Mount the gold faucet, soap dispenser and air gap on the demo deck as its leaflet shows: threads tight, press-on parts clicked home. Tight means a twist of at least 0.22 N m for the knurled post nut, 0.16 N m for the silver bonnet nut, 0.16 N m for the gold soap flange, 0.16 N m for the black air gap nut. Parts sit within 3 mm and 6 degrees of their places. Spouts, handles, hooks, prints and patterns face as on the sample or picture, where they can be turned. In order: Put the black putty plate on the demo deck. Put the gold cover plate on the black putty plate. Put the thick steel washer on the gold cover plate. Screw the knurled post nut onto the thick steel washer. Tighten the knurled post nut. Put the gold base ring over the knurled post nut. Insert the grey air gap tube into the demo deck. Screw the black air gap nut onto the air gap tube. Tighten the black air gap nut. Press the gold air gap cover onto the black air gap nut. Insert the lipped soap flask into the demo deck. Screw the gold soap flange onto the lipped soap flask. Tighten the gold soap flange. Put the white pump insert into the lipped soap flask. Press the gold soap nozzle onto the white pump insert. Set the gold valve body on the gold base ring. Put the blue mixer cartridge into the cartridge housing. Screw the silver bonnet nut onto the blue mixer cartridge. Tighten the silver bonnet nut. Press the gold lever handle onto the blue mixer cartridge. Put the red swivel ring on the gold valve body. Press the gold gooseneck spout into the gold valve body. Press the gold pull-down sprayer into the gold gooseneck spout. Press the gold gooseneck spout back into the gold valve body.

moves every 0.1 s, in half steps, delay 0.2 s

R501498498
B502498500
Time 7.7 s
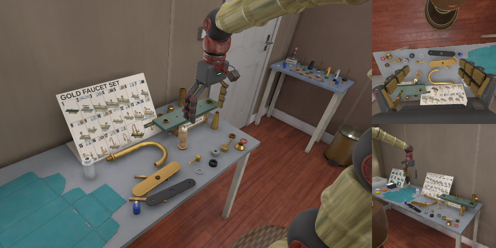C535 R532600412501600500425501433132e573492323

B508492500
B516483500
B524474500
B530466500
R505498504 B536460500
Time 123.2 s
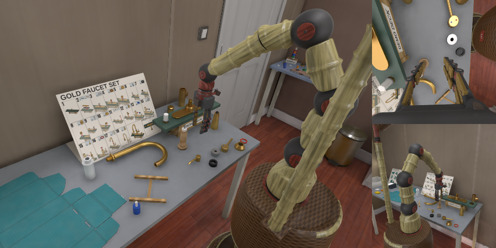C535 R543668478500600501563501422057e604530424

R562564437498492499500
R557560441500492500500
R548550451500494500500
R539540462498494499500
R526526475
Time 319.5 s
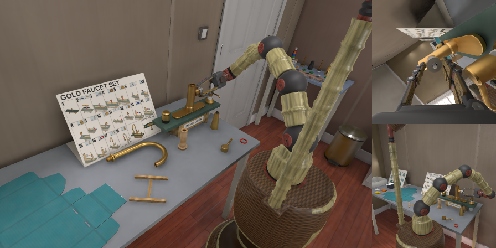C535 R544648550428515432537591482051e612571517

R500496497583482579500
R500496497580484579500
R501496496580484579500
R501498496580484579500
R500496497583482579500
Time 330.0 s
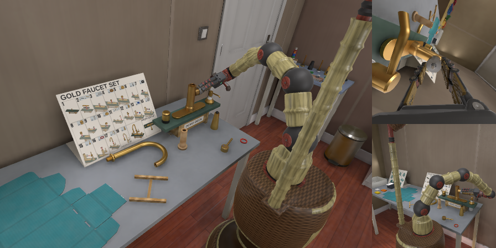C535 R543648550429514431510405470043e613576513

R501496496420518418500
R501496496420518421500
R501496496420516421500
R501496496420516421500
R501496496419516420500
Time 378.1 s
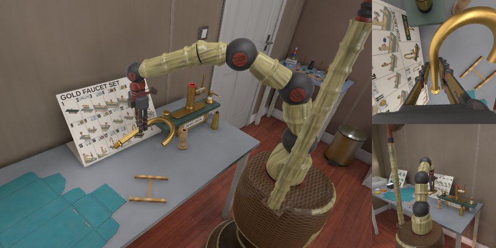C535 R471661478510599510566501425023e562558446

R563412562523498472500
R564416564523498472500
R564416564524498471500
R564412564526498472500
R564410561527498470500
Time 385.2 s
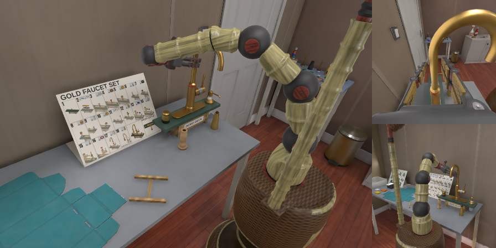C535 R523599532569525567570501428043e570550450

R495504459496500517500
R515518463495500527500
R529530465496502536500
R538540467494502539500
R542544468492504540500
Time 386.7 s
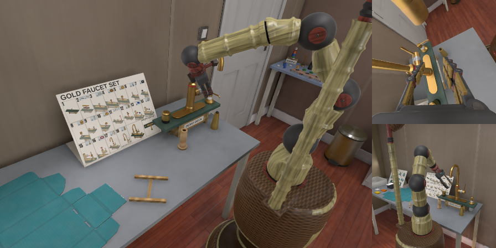C535 R544627507528577557543543420054e619532433

R556540486487510538500
R554532495487510538500
R551526504487510538500
R549522512485510537500
R545518521483508536500
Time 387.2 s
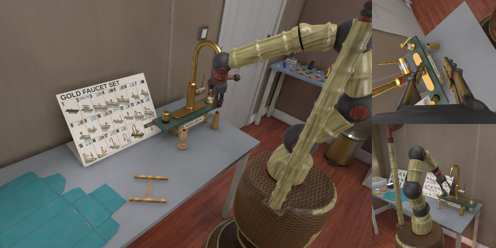C535 R558638503504588548520546414054e641533423

R542516527482508534500
R538514532482510534500
R536516535482512534500e484504476
R533520538485510534500
R534526541485510534500
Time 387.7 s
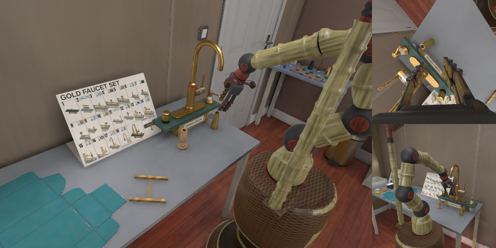C535 R570644511476591534497534406054e644534414

R532532542486510535500
R530538543488512537500
R526544540489512538500
R525546539489510538500
R522550539489510538500
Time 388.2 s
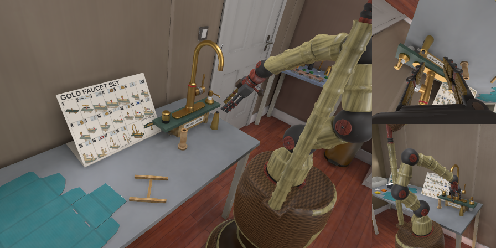C535 R578653521451583526479518404054e636539418

R519552539489510538500
R516552537491510536500
R514550533490510534500
R510542526493508528500
R506534521495506522500
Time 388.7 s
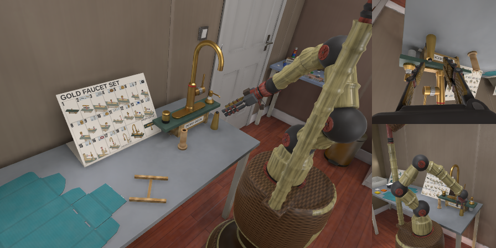C535 R582667530428566524468499405054e633550438

R504522514497504516500
R503512505497504510500
R502502501499502504500
hold
R500498497
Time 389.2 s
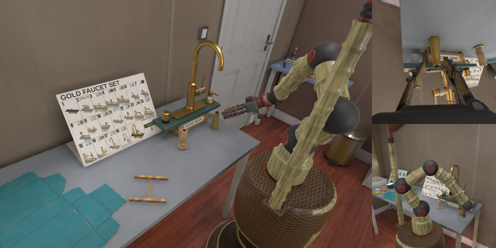C535 R583673534421557524466492406054e634556447

hold
hold
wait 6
R498496499
hold
hold
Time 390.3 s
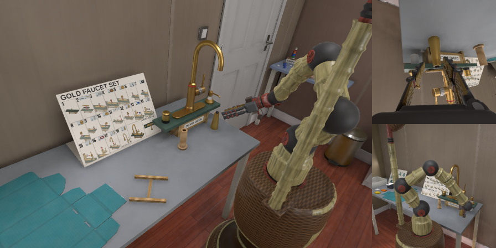C535 R583673534421557524466492406054e634556447

hold
R493502496
R481508495
R463518498
R453526503
R451530506
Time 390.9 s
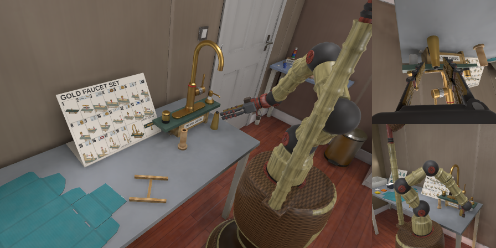C535 R578676534421557524466492406054e633557448

R460526508500500500474e487514531
R472518505e490508528
R483510504e490504518
Re496504507
R498498499
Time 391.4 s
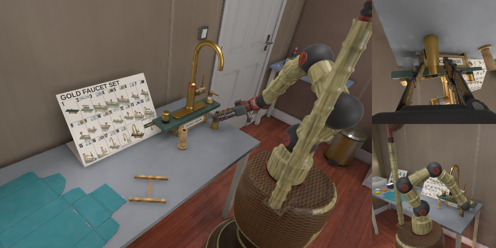C535 R570682536421557524466492406053e631560454

hold
R500498497500500500482
hold
hold
R501498498
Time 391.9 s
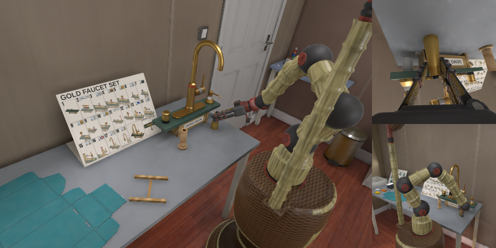C535 R569682536421557524466492406032e630560454

hold
hold
hold
hold
R501486498
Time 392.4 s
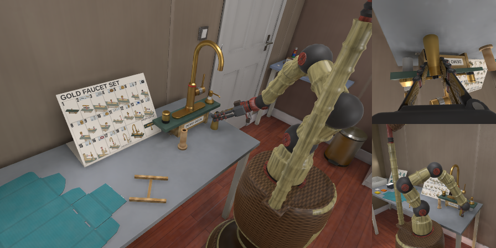C535 R569682536421557524466492406032e630560455

R500470497
R498446493501494498500
R496430486500486497500
R492424478500476497500
R487426471498466496500
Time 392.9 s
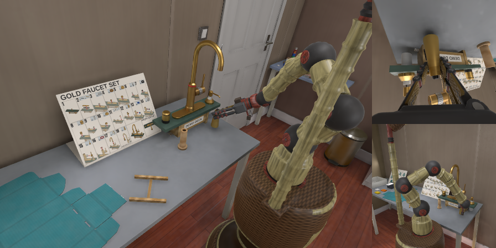C535 R569671534421558519471492405032e631555450

R486430467498460496500
R486430467500460497500
R488426464500460497500
R489418463500458497500
R488412464500458500500
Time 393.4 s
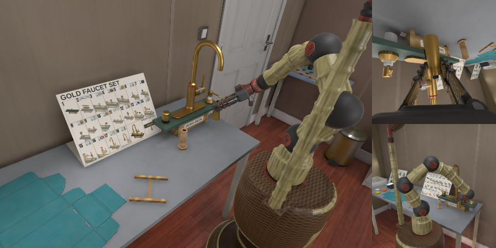C535 R565654526421561493503492400032e631548448

R485414464500458500500
R485416464499458502500
R487418463499458502500
R488420464499458504500
R490420465498458506500
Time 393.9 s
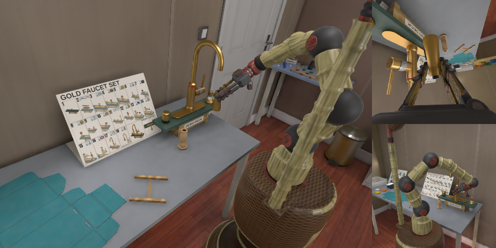C535 R561633517429562466538492408032e629543449

R487420466496460505500
R486422467496464505500
R485430472496470505500
R485442477497474503500
R487458484497482503500
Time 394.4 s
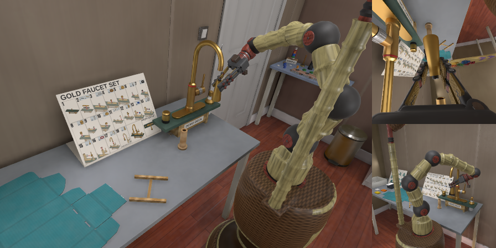C535 R558617511440559446562491422032e626541453

R491472490497490503500
R497484495
hold
hold
hold
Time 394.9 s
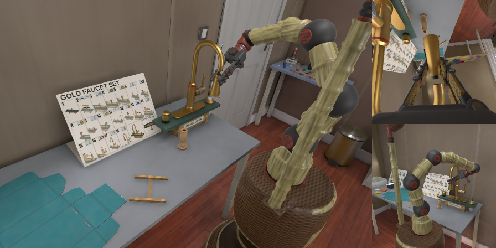C535 R556611509444557440569491428032e625540454

hold
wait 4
R504490495500498500500
R507482495
R505478497500498500500
R503480497
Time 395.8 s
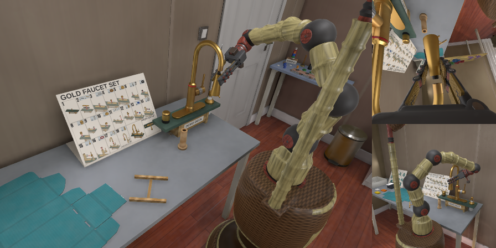C535 R556610508445557439570491429032e625540454

R503482497
R503482497
R501482498
R501484498
R501486498
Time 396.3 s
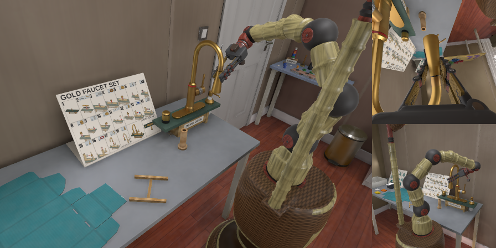C535 R556606508445557439570491429032e625539453

hold
hold
hold
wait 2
R503484500
hold
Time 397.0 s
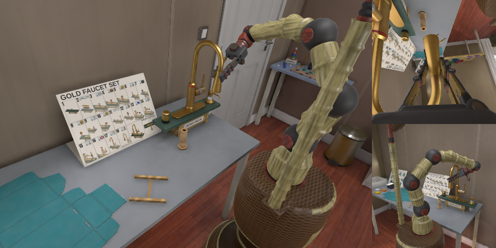C535 R556606508445557439570491429032e625539453

hold
hold
hold
hold
R501498498
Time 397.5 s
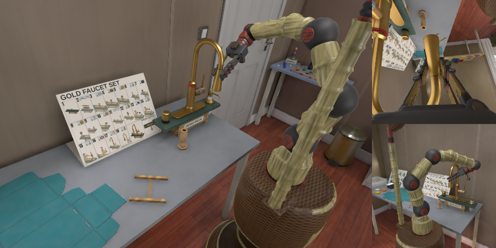C535 R556604508445557439570491429032e625539453

hold
R501494498498498499500
R499494502497498497500
R497492503495500496500
R499492504495500496500
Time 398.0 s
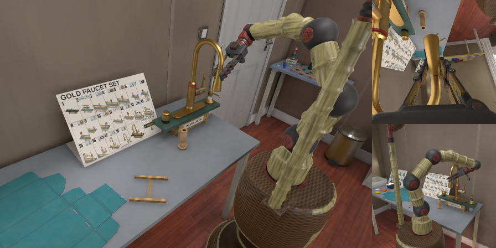C535 R556604508446557438570490430031e625539454

R499490504495500496500
R497492503495500496500
hold
hold
hold
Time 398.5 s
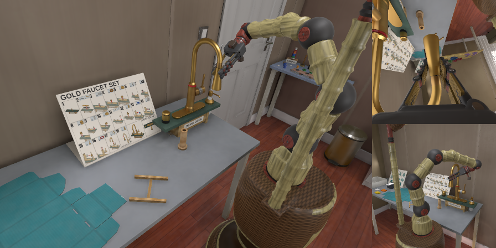C535 R555603510448556436570485430031e623539457

R501492498
R501490498
R501490498
hold
hold
R504488498
